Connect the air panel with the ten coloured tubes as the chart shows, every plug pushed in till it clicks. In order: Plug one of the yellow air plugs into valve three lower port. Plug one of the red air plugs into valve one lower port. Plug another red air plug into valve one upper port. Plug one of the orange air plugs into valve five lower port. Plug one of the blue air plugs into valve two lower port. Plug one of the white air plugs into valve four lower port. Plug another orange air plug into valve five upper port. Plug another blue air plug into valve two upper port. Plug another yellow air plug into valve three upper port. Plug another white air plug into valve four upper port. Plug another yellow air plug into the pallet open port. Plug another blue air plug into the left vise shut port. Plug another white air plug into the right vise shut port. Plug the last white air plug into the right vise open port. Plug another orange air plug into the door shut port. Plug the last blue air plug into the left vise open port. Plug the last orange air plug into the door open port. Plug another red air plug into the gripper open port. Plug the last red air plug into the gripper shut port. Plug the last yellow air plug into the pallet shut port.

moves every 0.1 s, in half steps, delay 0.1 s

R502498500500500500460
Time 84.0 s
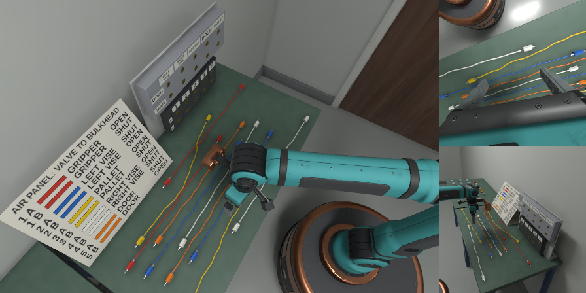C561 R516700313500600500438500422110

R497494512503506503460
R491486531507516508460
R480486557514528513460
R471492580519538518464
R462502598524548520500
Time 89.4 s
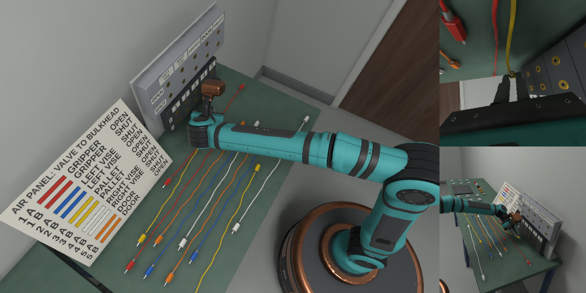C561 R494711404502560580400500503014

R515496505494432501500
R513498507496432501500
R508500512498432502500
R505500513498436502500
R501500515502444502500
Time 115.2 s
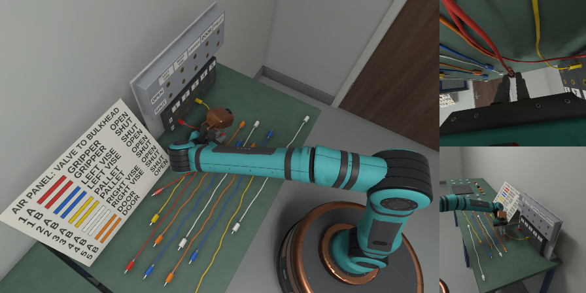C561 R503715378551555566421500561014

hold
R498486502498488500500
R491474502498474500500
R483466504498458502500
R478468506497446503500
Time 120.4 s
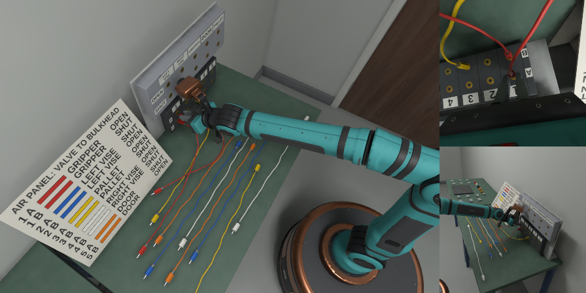C561 R468702391429553546446500416013

R505492497
R500496500
R493498505
R490498506
R490496508
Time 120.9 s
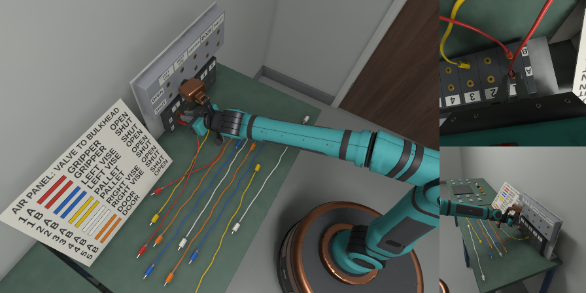C561 R468702391427548548445500416013

R493496505
hold
R498496502502500502500
hold
hold
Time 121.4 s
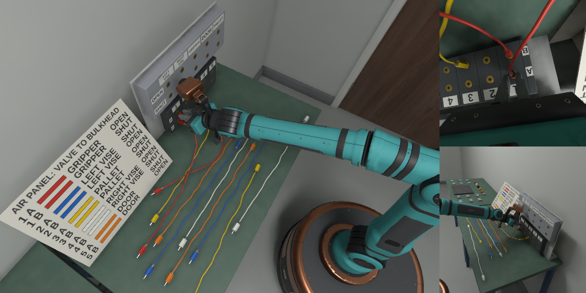C561 R466702392427548548445500417013

hold
R504494499501500504500
R507494497503500507500
R502494500
R497494503
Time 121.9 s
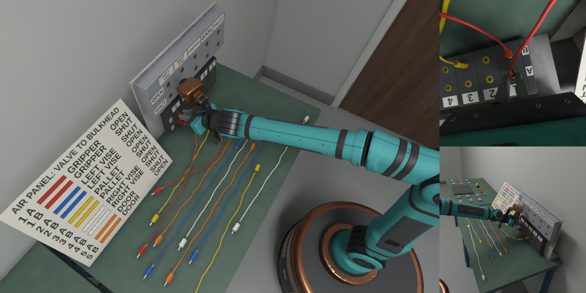C561 R466702392426546549445500416013

R493494505
R492494507
hold
R495494505
hold
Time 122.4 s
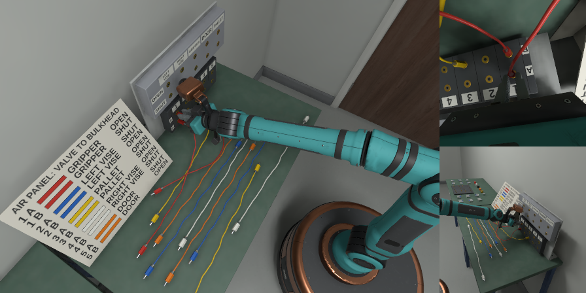C561 R466701393426546549445500417013

hold
R502496498
R509498496
R511496496
R511494496
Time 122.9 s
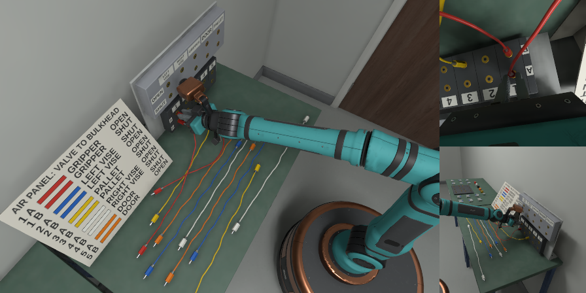C561 R466701392425545549445500416013

R506494499500500500500
R504494501
R497494505
R492494509502500500500
R490494510
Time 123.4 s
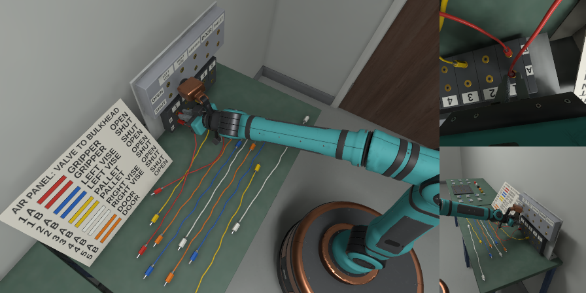C561 R466701393425546548445500416013

R492494509
R492494509
hold
hold
R502496500
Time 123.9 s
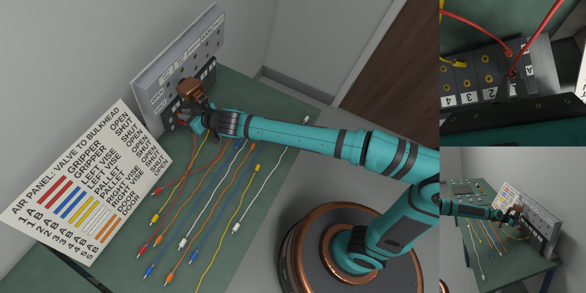C561 R466701393426546549445500416013

R509498496500500500500
R513500497500500500500
R513500499500500500500
R510500502
R505498505500502500500
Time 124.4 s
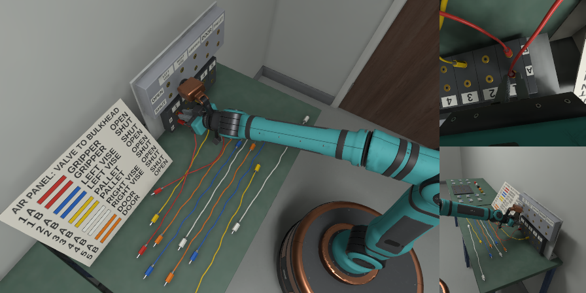C561 R466701392425545548446500416013

R498498508
R494498511
R491498512
R491498512
hold
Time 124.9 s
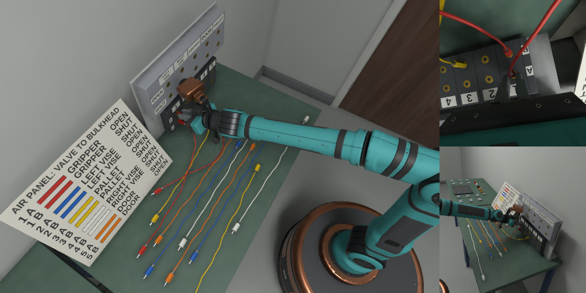C561 R466702393425546548446500416013

R494498511
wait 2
R498498510
R503498503
R511498496500500500500
R518498494497500495500
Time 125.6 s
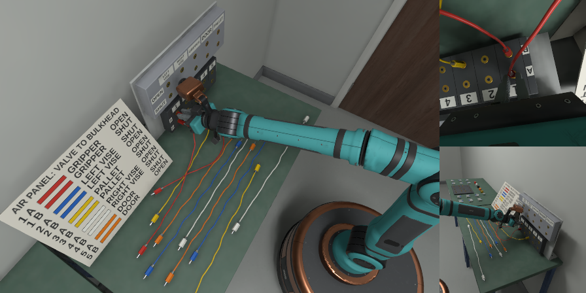C561 R465702393425545548446500416013

R524498493496502491500
R524500493496502491500
R517500496
R503498503
R492498509
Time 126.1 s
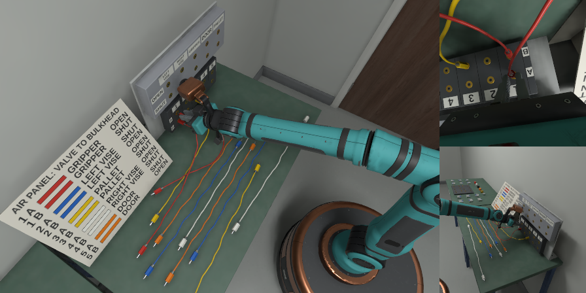C561 R468702392427549547446500416014

R490498510
R492498510
hold
hold
R494496509
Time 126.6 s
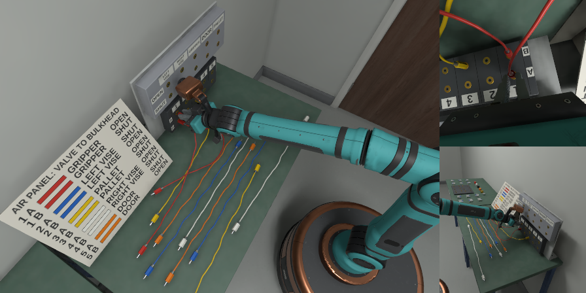C561 R466702393427550547446500416014

R489496512
R483498515
R480498518
R480500518
R482500517
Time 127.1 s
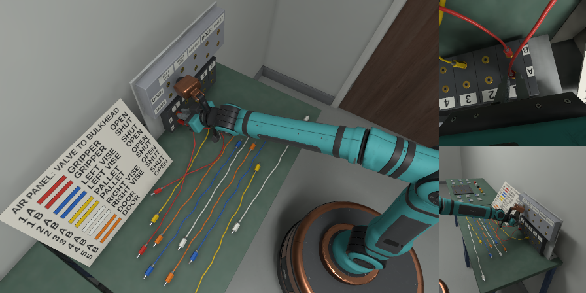C561 R465702394427551547446500416014

hold
hold
R491500512
R496500507
R498500508
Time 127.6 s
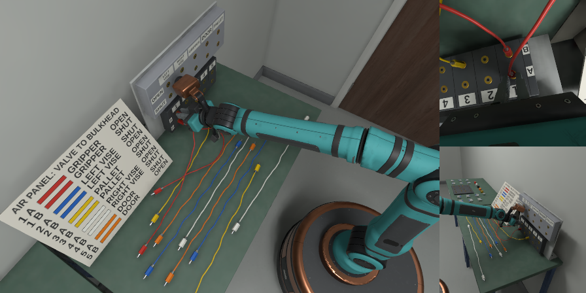C561 R464702394427551547446500416014

hold
hold
R499498504
R500498502500500500500
R502498500
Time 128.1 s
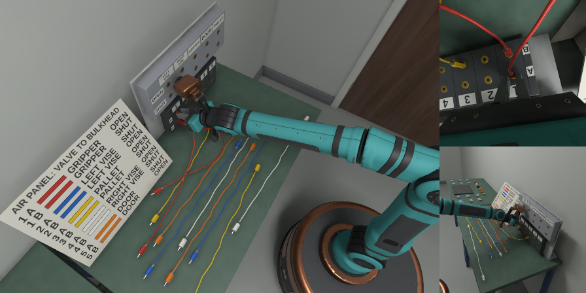C561 R464702394427550547446500416014

R502498500500500500510
R502498502500500500509
hold
hold
R503494497
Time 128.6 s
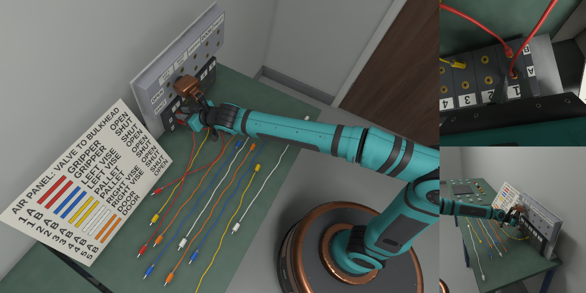C561 R464702394427550546446500416023

R507484497502502500500
R513472495502504502500
R530466492498514500500
R545468489497524497500
R562478489495540493500
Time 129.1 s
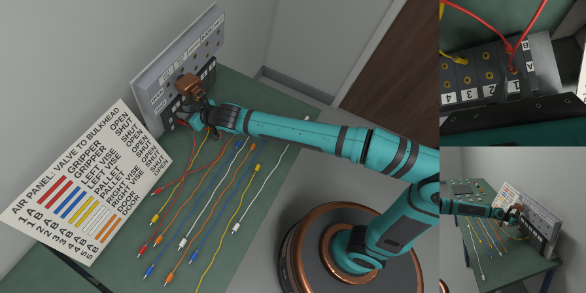C561 R468698393430550550442500419023

R572490491493552492500
R577498492493562492500
R581504493493566494500
R582512491493570494500
R584518491493572496500
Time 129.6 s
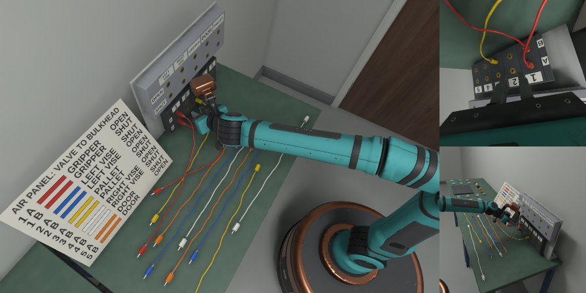C561 R484697391458556571413499450023

R582522491493572496500
R581524493493572496500
R581526493495572497500
R583528495495572497500
R580528497495568497500
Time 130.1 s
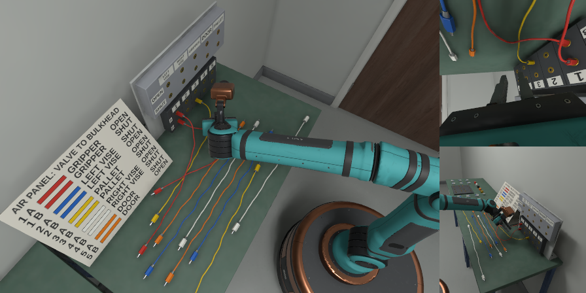C561 R502702389502560580400499504023

R577532502495566497500
R573532512496556499500
R567534523496546499500
R553530528498530500500
R537524526498516498500
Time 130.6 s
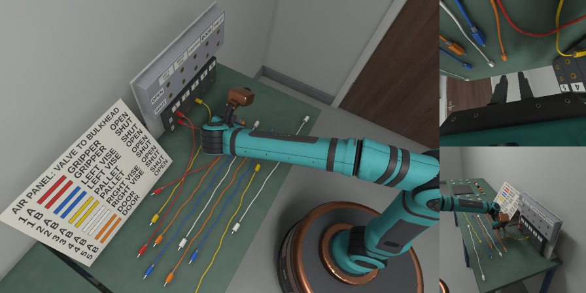C561 R518709392536563569411499546023

R522514519498506498500
R510506508
hold
hold
hold
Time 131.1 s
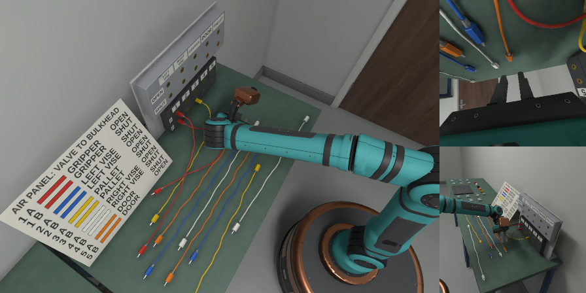C561 R522712395539563567414500550023

R505516505505504497500
R508536510510508494500
R510552512512508492500
R508552510511508494500
R507542506
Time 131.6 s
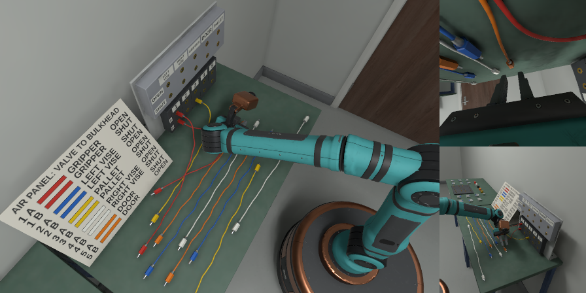C561 R523720397545557569416500554023

R503532503
R502518500
R502506500500500500477
hold
hold
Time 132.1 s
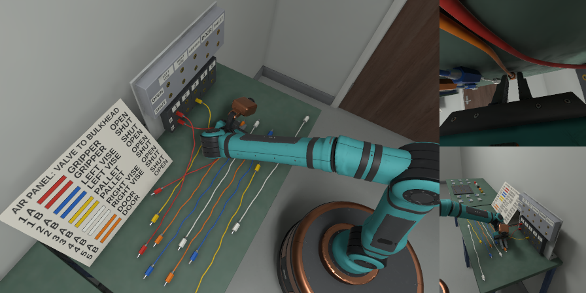C561 R523725397546555570417500555014

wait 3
R502472502500498500500
R501446506500492500500
R500428518497474503500
R498430530495458505500
R495446542493444505500
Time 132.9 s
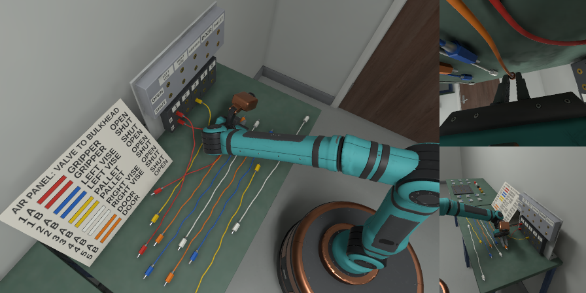C561 R523716399539557573412500547014

R490464547491436504500
R489480549491432504500
R489488549491432504500
R489492549493432503500
R487496550495432503500
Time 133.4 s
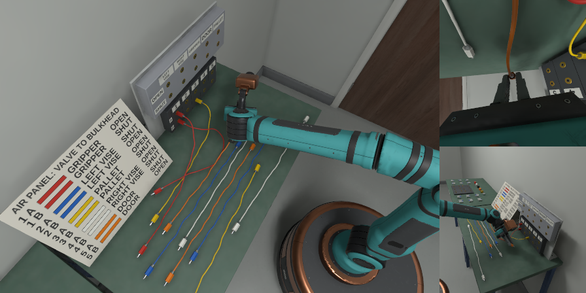C561 R520710410500563578400500499014

R487498552495432503500
R487502552498434502500
R486502548500440502500
R487502542503450503500
R488502538503458505500
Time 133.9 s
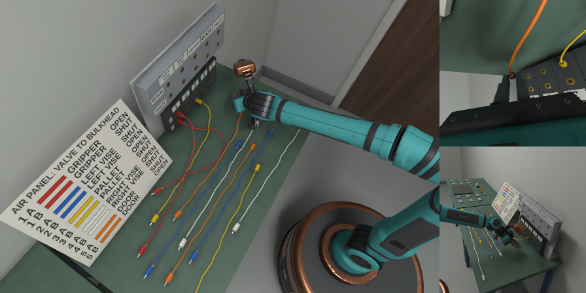C561 R517710422463565566413499451014

R488502534505464505500
R487504532505468505500
R487504530507470506500
R485506530507472506500
R485506532507474506500
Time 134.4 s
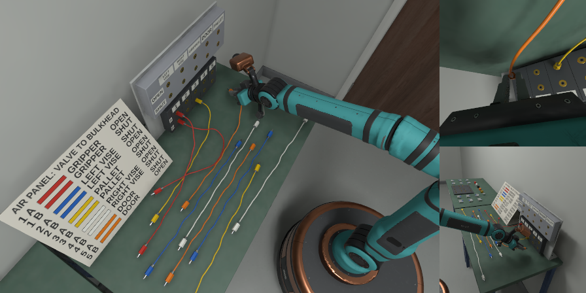C561 R513712430444561555429499429014

R479506530507478506500
R474508533505480505500
R466508534505482505500
R462506533505486505500
R466506525503490503500
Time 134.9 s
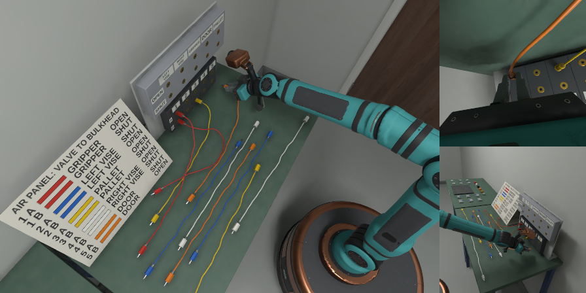C561 R508714438433557548442500419014

R472502516
R484500509
hold
hold
hold
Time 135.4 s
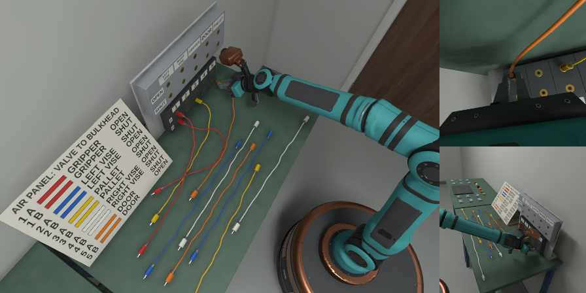C561 R503715441431556546444500417014

hold
hold
R501498496
hold
hold
R500496498
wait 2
R491496502500498502500
R482496508
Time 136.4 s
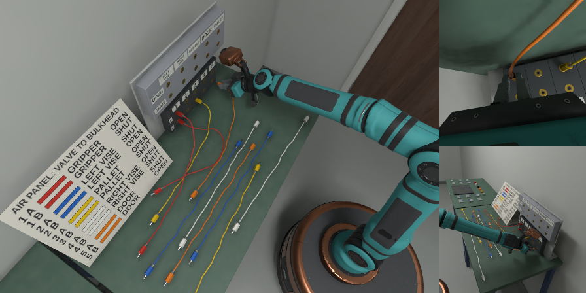C561 R502715441431556546445500417014

R479498512
R481498510
R489496506
R489494506
R489494506503500503500
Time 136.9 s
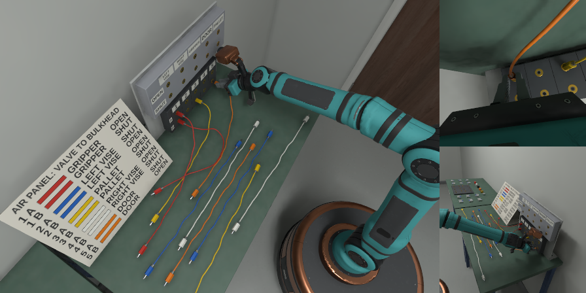C561 R500715442431557545445499416014

hold
hold
hold
R498498498502500502500
R508498493500500502500
R508496491
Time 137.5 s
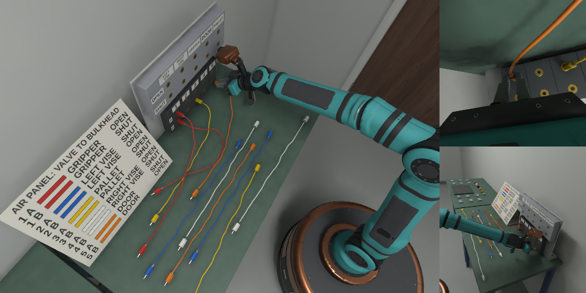C561 R500715442431556545445500416014

R508494491500498500500
R503494495
R498496500
R493498503
R489496506
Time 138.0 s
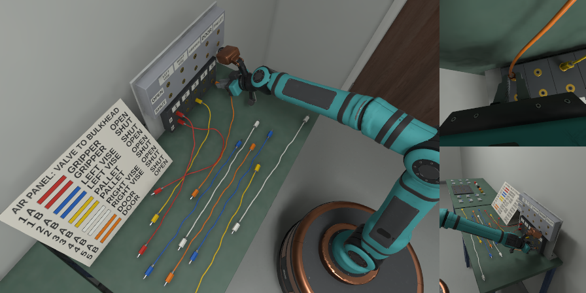C561 R500715442430556545446499416014

R489496504
R489496506
hold
hold
R500498500502500502500
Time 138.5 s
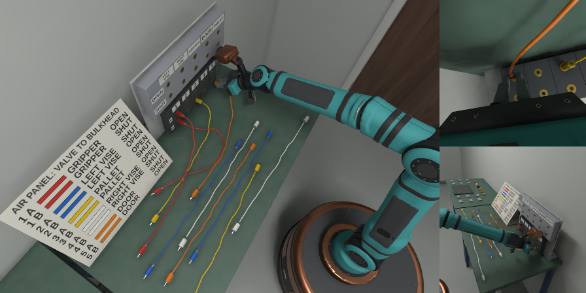C561 R500715442431557544446499416014

R508498493
R510496492
R510492494502500502500
R505492497
R498496502
